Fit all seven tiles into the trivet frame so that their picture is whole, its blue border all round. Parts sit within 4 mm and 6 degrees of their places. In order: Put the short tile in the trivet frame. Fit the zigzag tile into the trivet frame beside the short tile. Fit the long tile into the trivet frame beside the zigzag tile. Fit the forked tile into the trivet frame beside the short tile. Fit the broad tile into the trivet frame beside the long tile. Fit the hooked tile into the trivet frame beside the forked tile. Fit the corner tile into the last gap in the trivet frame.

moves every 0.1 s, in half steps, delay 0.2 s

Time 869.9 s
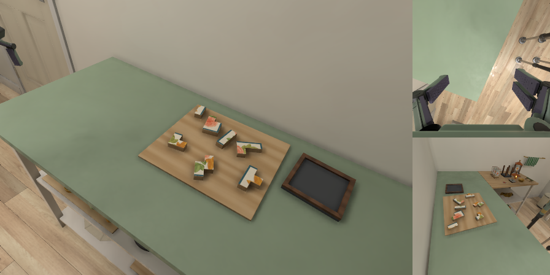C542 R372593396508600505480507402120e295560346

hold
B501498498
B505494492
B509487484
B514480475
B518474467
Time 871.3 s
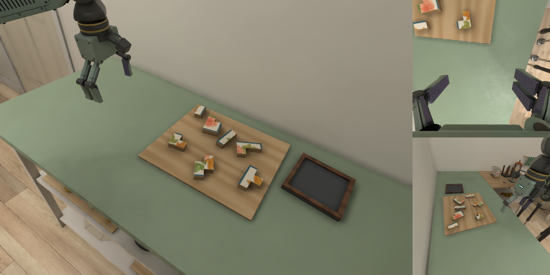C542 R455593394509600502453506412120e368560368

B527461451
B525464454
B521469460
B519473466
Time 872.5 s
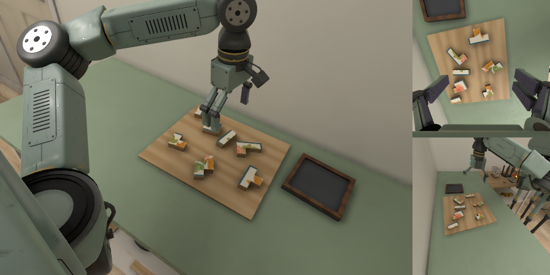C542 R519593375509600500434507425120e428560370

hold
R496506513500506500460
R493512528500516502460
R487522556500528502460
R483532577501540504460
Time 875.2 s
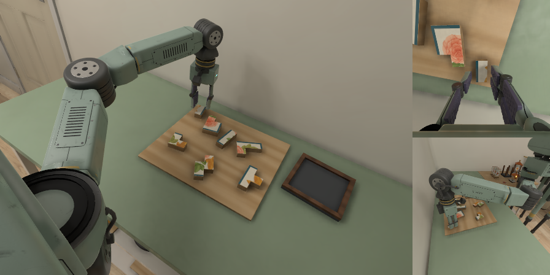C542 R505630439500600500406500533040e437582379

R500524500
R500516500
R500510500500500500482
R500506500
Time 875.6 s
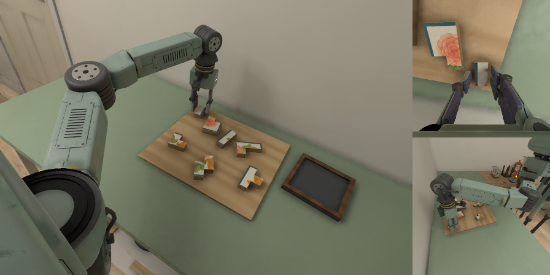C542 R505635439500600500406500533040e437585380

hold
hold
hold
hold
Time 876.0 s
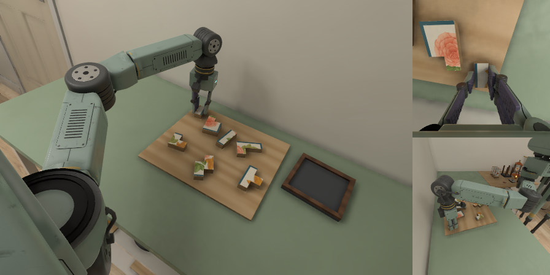C542 R505636439500600500406500533027e437585380

hold
R500486500
R504472497
R513462491500496500500
R527462482500488500500
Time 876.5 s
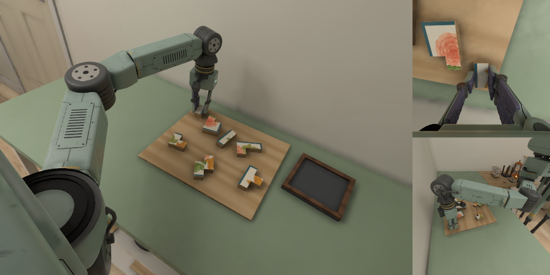C542 R505633439500600500406500533027e437584380

R554468465500478500500
R579474447500470500500
R596482438500466500500
R598490437500464500500
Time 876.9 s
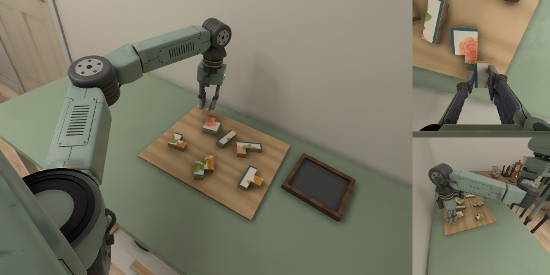C542 R515626432500600500402500520027e442580380

R600496437500462500500
R598498437500462500500
R601500433500462498500
R597500436500464498500
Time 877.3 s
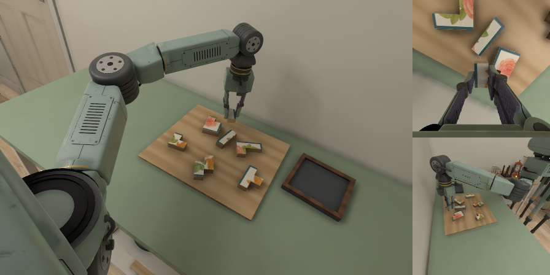C542 R536625419499600500400500493027e456577380

R596500438500464500500
R598500437500462500500
R599500435500462498500
R598500437500462498500
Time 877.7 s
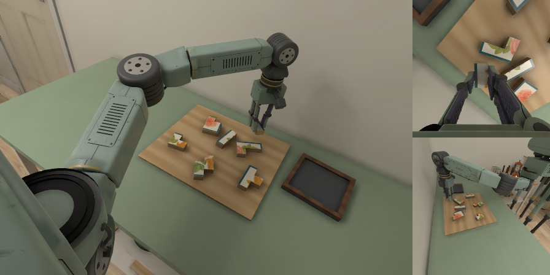C542 R556625405499600500406499467027e472576378

R596500438500462500500
R597502436500464500500
R595506436502464498500
R597510436502464498500
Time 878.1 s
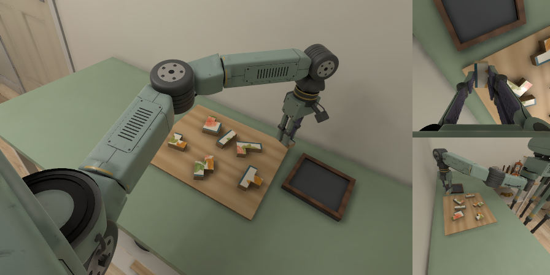C542 R577625392499600500418499443027e490576372

R590514441500466500500
R580516449500470500500
R556516464502478498500
R534516479502486498500
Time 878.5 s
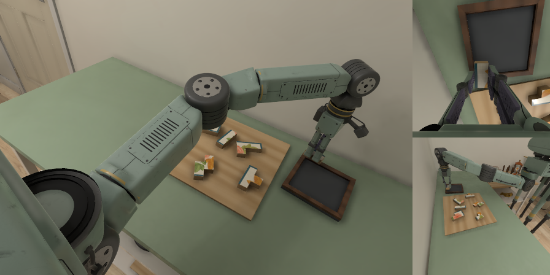C542 R596628380499600499435499424027e509578361

R516516491
R505512497
R500506500
hold
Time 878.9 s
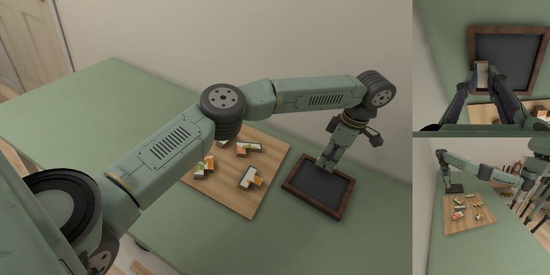C542 R600631377500600500440500420027e512580359

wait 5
R498500500
R496502503
R496504503
R496508501
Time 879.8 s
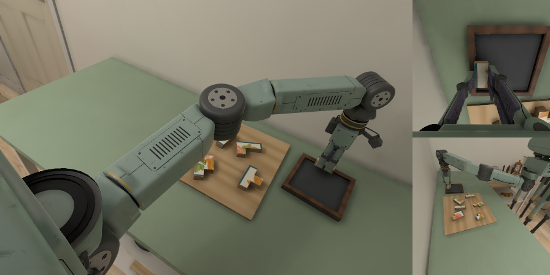C542 R600631377500600500439500420027e512580359

R498512500
R500512500
R500512500
R500512500
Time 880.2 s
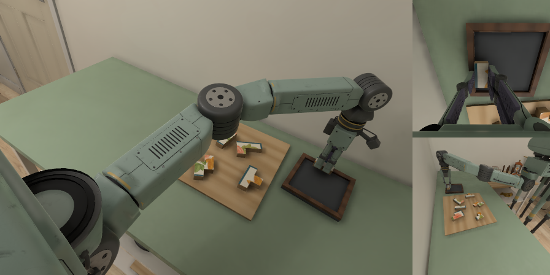C542 R600633378500600500439500420027e511581360

R500510502
hold
hold
R500500498500500500510
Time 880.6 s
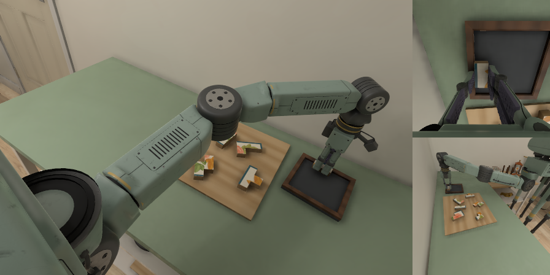C542 R600635378500600500439500420027e511582360

R500500500500500500506
R500500500
hold
hold
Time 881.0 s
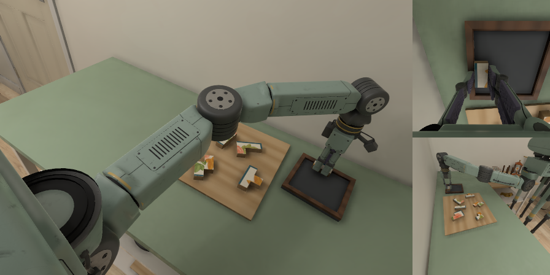C542 R600635378500600500440500420033e511582360

hold
R500488500
R498474500
R487464498500504500500
R469462498500508500535
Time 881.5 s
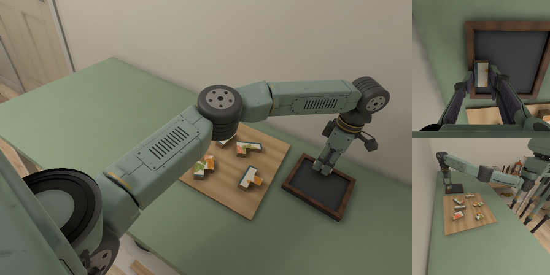C542 R600633378500600500439500420033e511581360

R440468498500516500500
R414476497500526500500
R399486494498530500500
R394492493498532502500
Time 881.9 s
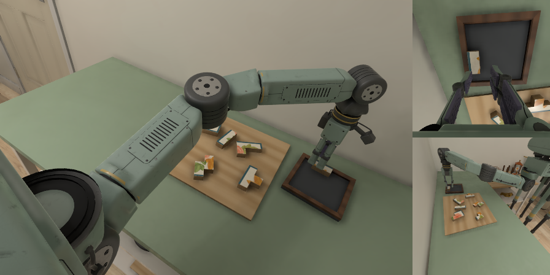C542 R589626377501600501431501428045e499576367

R394498493498532502500
R393500495498534502500
R395502495498532502500
R393502493498532502500
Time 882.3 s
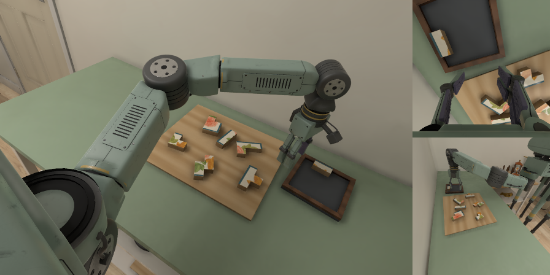C542 R567625375501600501416501445068e477574376

R394502493498532500500
R395502495498532500500
R395504495498532502500
R395506495498532502500
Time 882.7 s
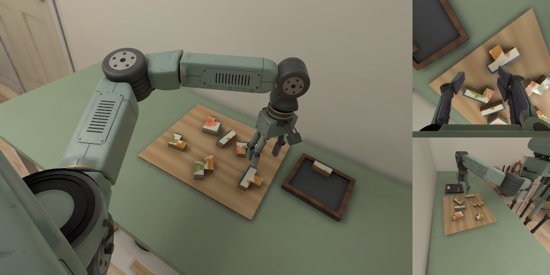C542 R545626374501600501406501466068e454575379

R394506493498532502500
R397508494498532502500
R403512495498530502500
R415514495498526502500
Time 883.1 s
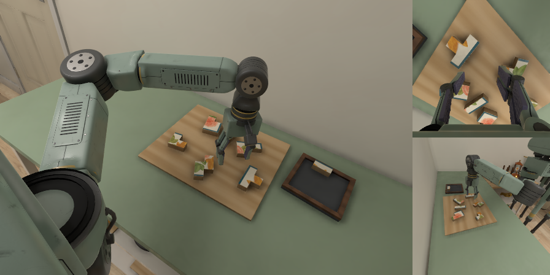C542 R523627372501600501401501489068e433578378

R440514496498518500500
R463514497498512500500
R482512500
R494510501500502502500
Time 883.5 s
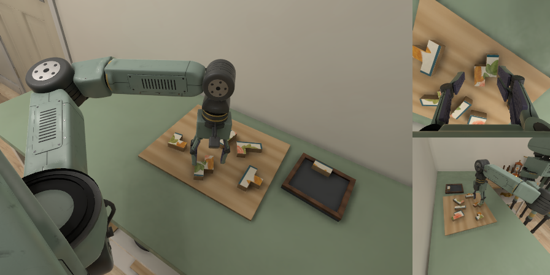C542 R509630371501600500400501503068e419582374

hold
hold
hold
R500508502
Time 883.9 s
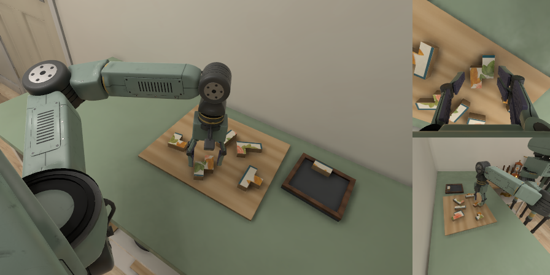C542 R509631371500600500400500504068e419583374

R498518502
R498522502
R500520500
R500514500
R500510500500500500482
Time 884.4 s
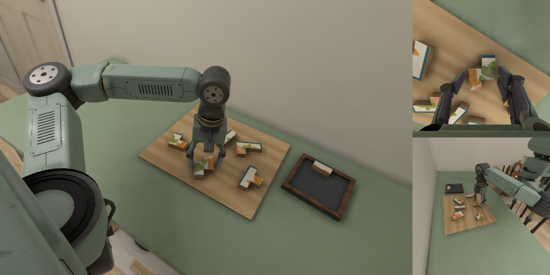C542 R508634372500600500400500504068e419584374

hold
R500504500
hold
hold
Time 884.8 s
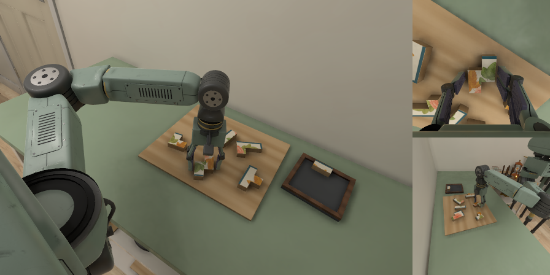C542 R508636372500600500400500504059e419585374

hold
hold
R500486500
R502472500500498500500
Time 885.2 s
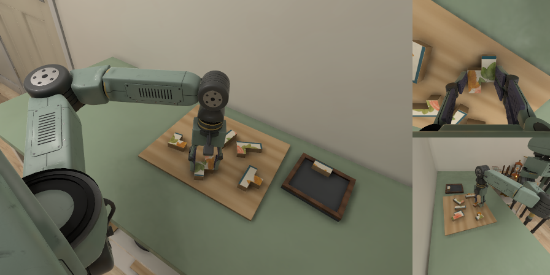C542 R508636372500600500400500504055e419585374

R512464500500492500500
R526462499500482500500
R549466498500462500500
R568474494500446500500
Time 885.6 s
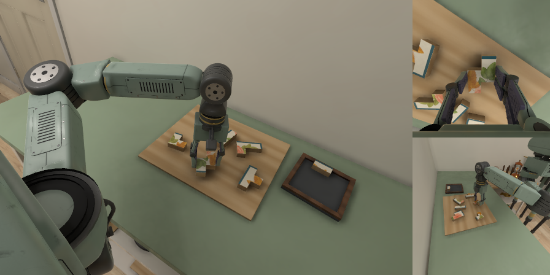C542 R511629372500600500400500497055e421581375

R580484494500438500500
R587490495500434500500
R587494497500432498500
R587498495502432498500
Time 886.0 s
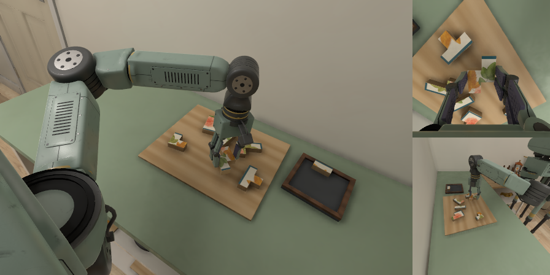C542 R527625371499600500410499456055e437573377

R585500495502432498500
R587500495502432498500
R587500495500432498500
R585500495500432500500
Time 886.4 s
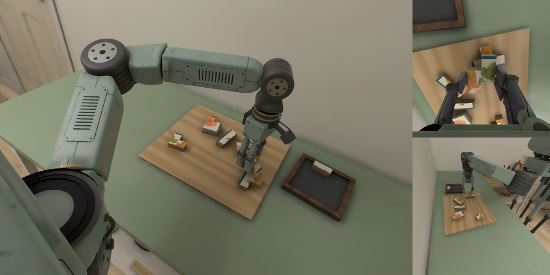C542 R545625370500600500442500419055e455569378

R585500495502432500500
R585500495502434498500
R585500495502434498500
R587500495500432498500
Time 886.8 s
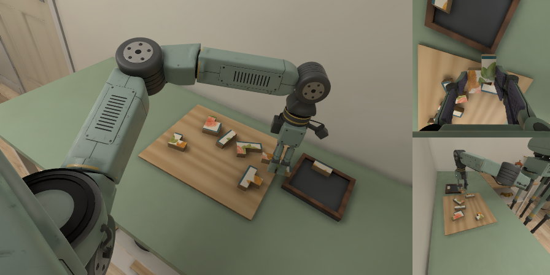C542 R563625369500600500487500401055e473566375

R587502495500432500500
R587502497502432500500
R587504497502432500500
R585508495502434498500
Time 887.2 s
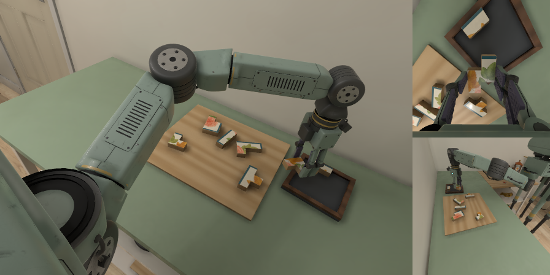C542 R581625368499600499535500406055e491566368

R576510495502438498500
R569512496502444500500
R549514498502460500500
R529514500500476500500
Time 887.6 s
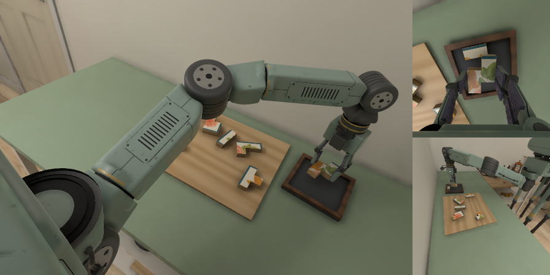C542 R597627367499600500573500431055e508570359

R513512502500488498500
R504510501
R500506500
hold
